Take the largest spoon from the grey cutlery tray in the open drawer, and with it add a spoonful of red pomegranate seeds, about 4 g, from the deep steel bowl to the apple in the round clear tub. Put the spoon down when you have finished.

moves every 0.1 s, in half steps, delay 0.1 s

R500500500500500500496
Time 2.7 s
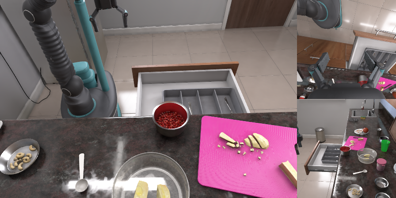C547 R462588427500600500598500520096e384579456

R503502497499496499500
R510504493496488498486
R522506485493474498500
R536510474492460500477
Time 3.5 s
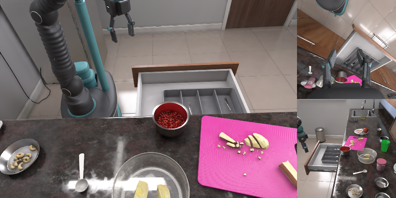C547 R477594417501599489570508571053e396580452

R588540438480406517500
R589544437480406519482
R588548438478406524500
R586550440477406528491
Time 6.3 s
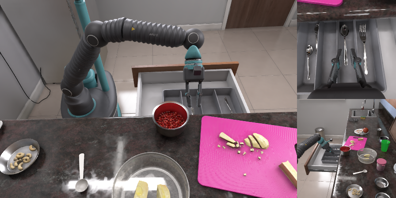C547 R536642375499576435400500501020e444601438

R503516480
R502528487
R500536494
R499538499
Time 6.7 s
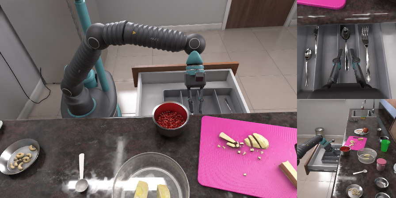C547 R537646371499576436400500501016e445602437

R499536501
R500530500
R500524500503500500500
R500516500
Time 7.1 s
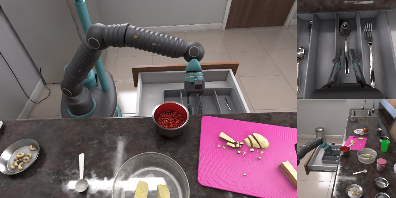C547 R537653371499576436400500501016e446602437

R500510500
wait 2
R499502501500500500492
R500502500500500500492
R500502500500500500492
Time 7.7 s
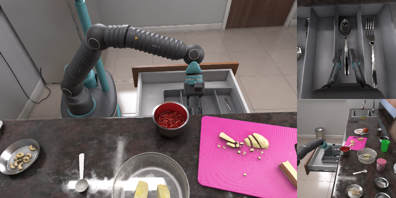C547 R537655371499577436400500501016e446602437

hold
hold
R500502500500500500489
hold
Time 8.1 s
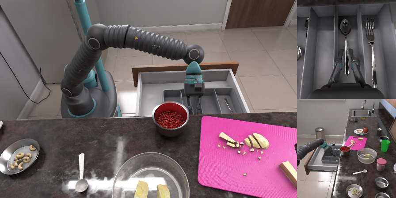C547 R537655371499577436400500501008e446602437

hold
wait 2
R499494501
R500486506
R500474511503500500500
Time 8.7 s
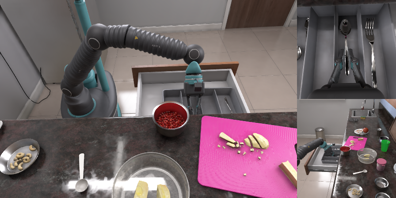C547 R537653372499577436400500501008e445602437

R498466521506500500500
R498456535507500499500
R499448548510500499500
R497440561510500499500
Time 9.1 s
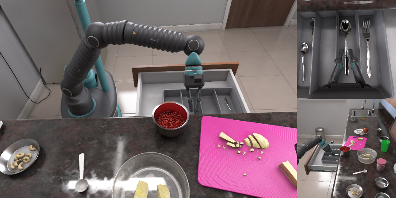C547 R537645379500580440400500501008e444600439

R497432566509500497500
R493418562506500497500
R486408552504500496500
R480400534500500494500
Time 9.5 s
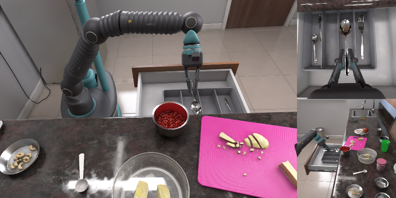C547 R535629391501583444400502501008e441598444

R474396516499500490500
R466402494497502489500
R455410471497502489500
R446428447499502490500
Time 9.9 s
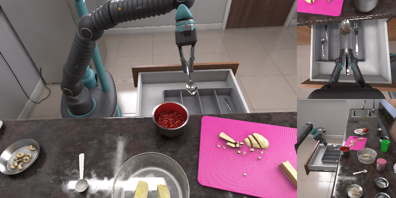C547 R528608391507582443400510501008e436594444

R441450429500504489500
R442472425502504490500
R448486431500504492500
R457494444499504493500
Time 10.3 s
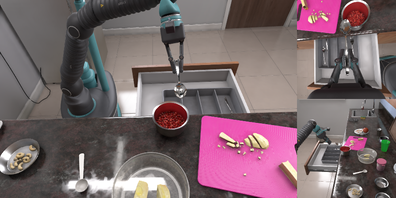C547 R517601376512582444401517504008e426590440

R465498458499502493500
R475500471499502496500
R485500481500502497500
hold
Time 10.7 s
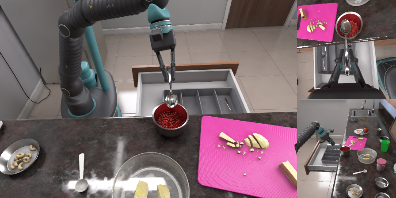C547 R512601369514582444402520506008e421588439

hold
R499500501
hold
hold
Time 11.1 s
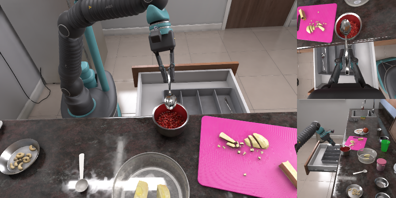C547 R511601369514582444402521506008e421588439

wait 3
R500494503507500496500
R501490504519500490500
R498484504531502486500
R497482500541504482500
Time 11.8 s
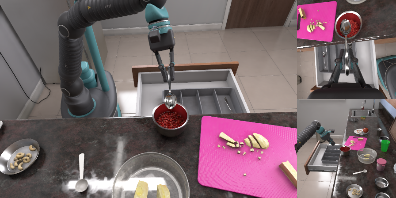C547 R511600369517586451403524508008e423589436

R497484494544506480500
R497486489544506480500
R496492484541508480500
R496496479537510481500
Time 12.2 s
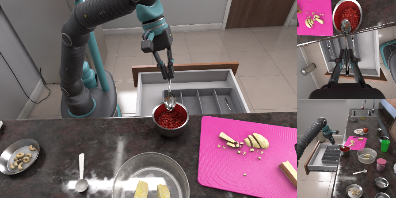C547 R511597368528594479408532521008e428595425

R496500479531512484500
R498506477529510486500
R498512480521506491500
R499518482516502496500
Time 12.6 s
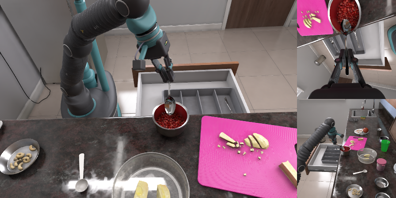C547 R510597363537593498413535535008e429599416

R500518489513500499500
R500516489508500500500
R499514490503498503500
R500514492498496504500
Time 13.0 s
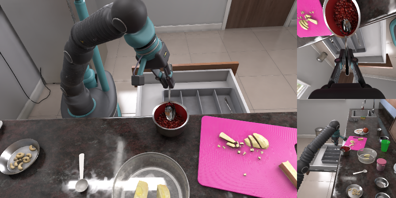C547 R511601361537593505414533538008e431602412

R500514492496494507500
R499512493491494508500
R500510494491494508500
R500506494490494507500
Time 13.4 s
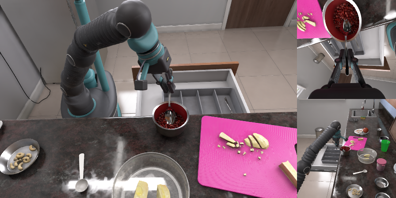C547 R510604359533594503411530533008e433604411

R500510492490494507500
R499508493489492508500
R500508492489492508500
R502510493490492510500
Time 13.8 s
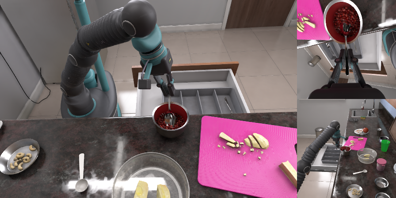C547 R511605358528596497408527526008e435605411

R500508497488494511500
R500510497488494511500
R499508499488492511500
R500508497488492511500
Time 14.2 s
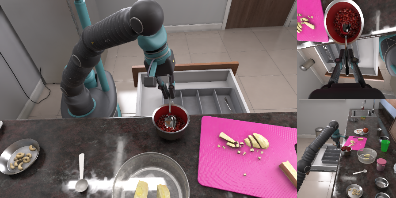C547 R511607356520597489404522519008e437605413

R501506501487492512500
R501504501486492514500
R501502504486492514500
R501502504484494512500
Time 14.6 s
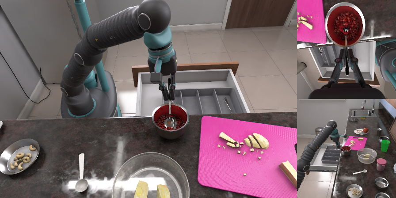C547 R511608357513597481402515512008e439605416

R501500507481496512500
R501498510480498511500
R503496511477498511500
R501494513476498509500
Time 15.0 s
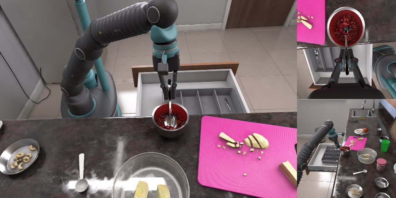C547 R511608358506595469401508508008e437601423

R503492514474498511500
R501490516471500511500
R504488518470502509500
R504486518470502506500
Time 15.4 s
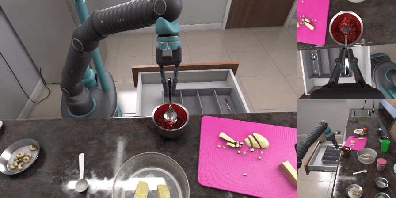C547 R512606362498585448400502506008e433595431

R503488514476500507500
R500492508483500505500
R498496504
hold
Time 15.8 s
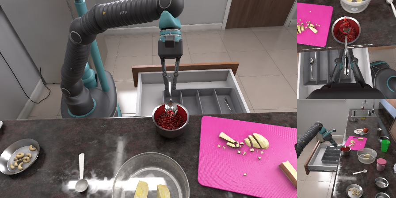C547 R512605364496578438400500506008e431593436

hold
hold
hold
hold
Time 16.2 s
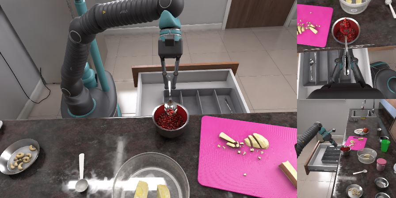C547 R512605364496578438400500506008e431593436

R500492506510500490500
R498482513523500481500
R495472518537502467500
R495468518549506459500
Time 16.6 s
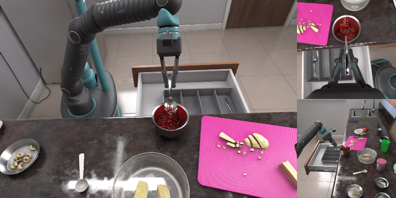C547 R512602366503585447401508507008e430593433

R494468508553510457500
R494476497550512460500
R493484487543512467500
R495492480539512474500
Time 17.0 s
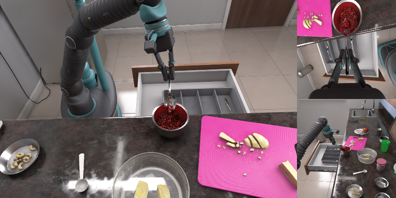C547 R511597367526594479407531521008e429595424

R498502477533512479500
R498506477527510485500
R496510482521506491500
R498518483517502498500
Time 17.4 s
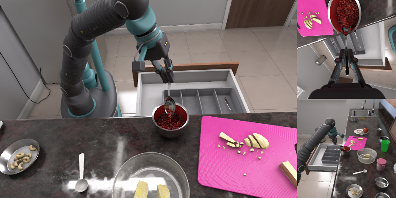C547 R510597363537593498414536536008e429599415

R499518487513500499500
R500518489508500500500
R500516492503498503500
R499516493497496506500
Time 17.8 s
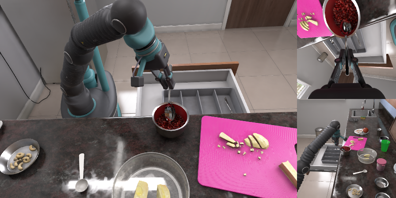C547 R510601360538592505414533539008e431602411

R500516492494492508500
R500514492491492508500
R500514492491492508500
R497506494490494507500
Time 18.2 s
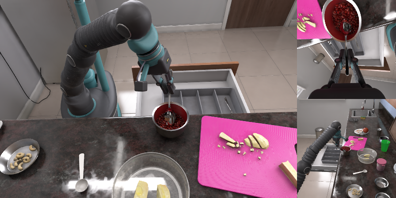C547 R510604358532595503410530533008e433604411

R500508492490494507500
R500508492490494507500
R500508492491494508500
R500508494490494510500
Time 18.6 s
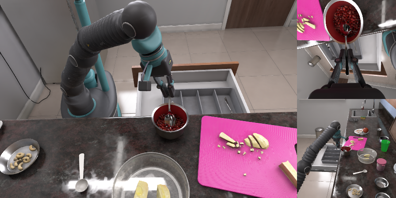C547 R510606357528596497408527527008e435605410

R499510496490492510500
R500508497490492510500
R500508497488492511500
R501506499488492511500
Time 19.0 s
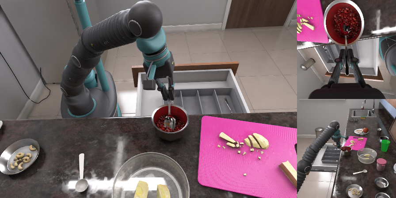C547 R511608356522597491405523520008e437606412

R500502500486492511500
R501502501486492511500
R500500506484494512500
R501500507483494514500
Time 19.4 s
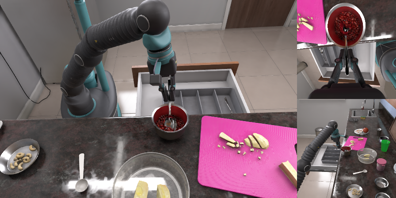C547 R511608356514597482402517512008e438605415

R501498510481496515500
R501500510480496514500
R503498511477498511500
R501494513474498511500
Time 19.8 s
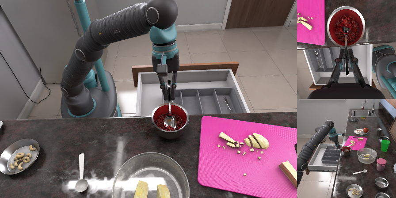C547 R511608358506595469401508507008e437601422

R503492514473500512500
R504490516471500511500
R505488517470500509500
R502486517472500508500
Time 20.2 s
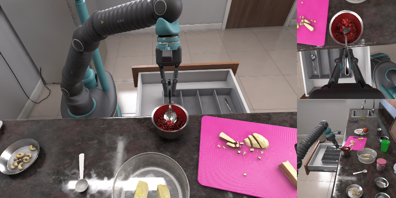C547 R512607361499587451400502506008e434596431

R503488514476500507500
R501492510482502504500
R500496506
hold
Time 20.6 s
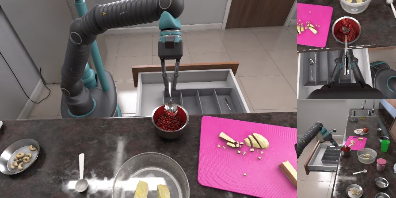C547 R512605363495578437400500507008e432593435

hold
hold
hold
hold
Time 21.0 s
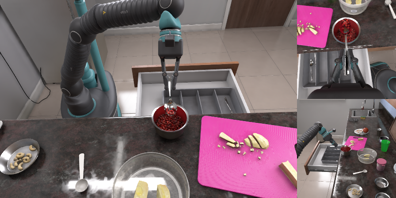C547 R512605363495578437400500507008e432593435

R500492506511500492500
R498484513523500481500
R494474517537502467500
R491468517549504459500
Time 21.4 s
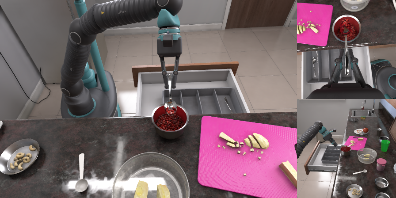C547 R512602366505587450401511508008e430593433

R493468507555508456500
R494474497553510460500
R493484487546512467500
R495492480539514471500
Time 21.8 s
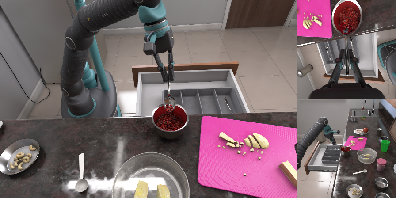C547 R511597366526594480407530521008e430596422

R498500477532512478500
R498506477527510485500
R498512480523506492500
R498516483517504495500
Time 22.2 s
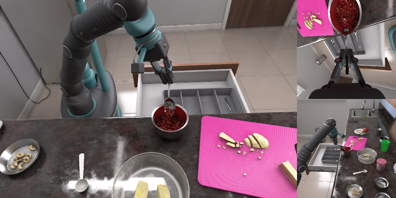C547 R510597362538593499414536536008e430600414

R499518487513502499500
R499518490508500500500
R500520489503496503500
R497518491497494506500
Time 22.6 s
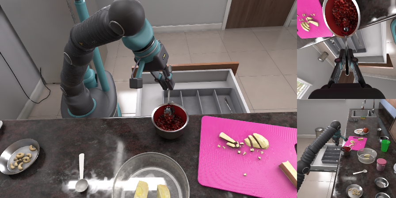C547 R510601359539592506414533539008e430602410

R500518492494492508500
R500516494491492508500
R500512492491492508500
R499506493491494508500
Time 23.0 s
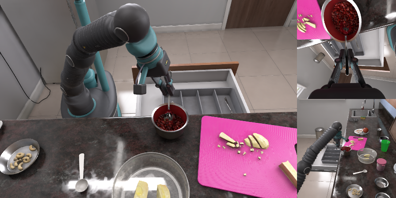C547 R510605357533594504411530533008e433604410

R500510492493494507500
R499508493491494505500
R499506493491494505500
R500506492490494507500
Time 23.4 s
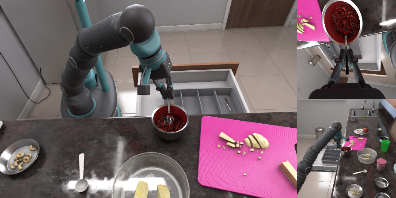C547 R510606355529596499408528527008e435605409

R500508494490494507500
R499508496491494508500
R500506497490492510500
R501506499488492511500
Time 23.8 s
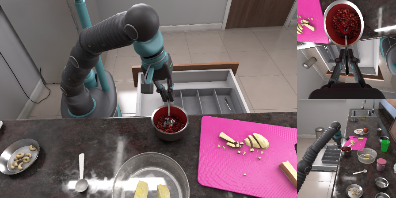C547 R510608354524597494405525521008e436606410

R500504503486492514500
R500502503484492515500
R501500504481492515500
R503500506481494515500
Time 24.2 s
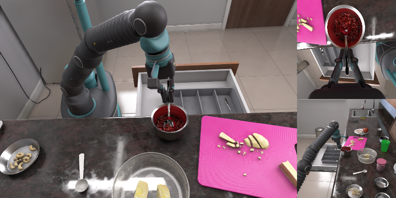C547 R510608355515598485402517513008e439606413

R501498510480494514500
R503498511477496514500
R501496513477496514500
R504496513474498514500
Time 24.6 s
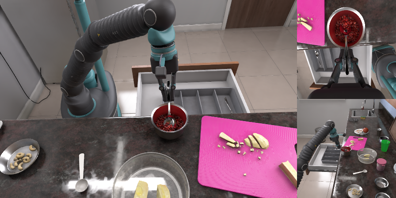C547 R510608357506595470401509507008e437601421

R503492514473500512500
R502488517471500511500
R504490516470500509500
R504488518472502508500
